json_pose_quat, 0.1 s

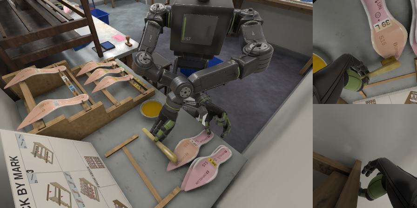R 531 145 814, 98 -2 -21, 4 100 7, 40, tips 14 20 125, 24 75 125, 6 74 125, -10 40 66, -21 39 60. L 641 -86 853, 81 -42 -40, 41 -8 91, 4, tips 13 -40 123, 22 -57 125, 4 -61 125, -14 -62 123, -28 -65 110. Base. Camera 924 -16 1387, -65 -16 -75, -23 97 -1
{"right": {"position": [0.531, 0.145, 0.814], "rotation": [0.627, 0.035, 0.778, 0.014], "gripper": 0.040, "thumb": [0.014, 0.020, 0.125], "index": [0.024, 0.075, 0.125], "middle": [0.006, 0.074, 0.125], "ring": [-0.010, 0.040, 0.066], "little": [-0.021, 0.039, 0.060]}, "left": {"position": [0.641, -0.086, 0.853], "rotation": [0.482, 0.690, 0.476, 0.257], "gripper": 0.004, "thumb": [0.013, -0.040, 0.123], "index": [0.022, -0.057, 0.125], "middle": [0.004, -0.061, 0.125], "ring": [-0.014, -0.062, 0.123], "little": [-0.028, -0.065, 0.110]}, "base": [0.000, 0.000, 0.000]}

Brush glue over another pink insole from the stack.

{"right": {"position": [0.531, 0.144, 0.809], "rotation": [0.624, 0.037, 0.780, 0.016], "gripper": 0.038, "thumb": [0.023, 0.020, 0.125], "index": [0.023, 0.075, 0.125], "ring": [-0.010, 0.040, 0.067]}, "left": {"position": [0.642, -0.085, 0.851], "rotation": [0.483, 0.688, 0.477, 0.257], "gripper": 0.000, "thumb": [0.019, -0.060, 0.114], "index": [0.020, -0.044, 0.120], "ring": [-0.013, -0.056, 0.121], "little": [-0.028, -0.065, 0.109]}}
